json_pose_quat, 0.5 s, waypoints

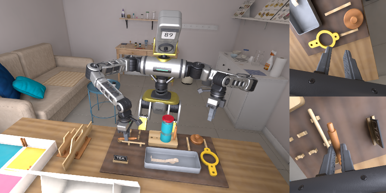R 460 -131 93, -2 7 -100, 100 -9 -2, 13. L 353 299 231, 9 -1 -100, -86 50 -8, 26. Base. Camera 1109 69 720, -87 -15 -48, -19 98 4
{"right": {"position": [0.460, -0.131, 0.093], "rotation": [0.029, -0.737, -0.675, -0.016], "gripper": 0.013}, "left": {"position": [0.353, 0.299, 0.231], "rotation": [0.037, -0.501, 0.864, -0.025], "gripper": 0.026}, "base": [0.000, 0.000, 0.000]}

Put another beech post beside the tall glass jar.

{"right": {"position": [0.404, -0.048, 0.120], "rotation": [0.281, -0.651, -0.660, -0.250], "gripper": 0.000}}
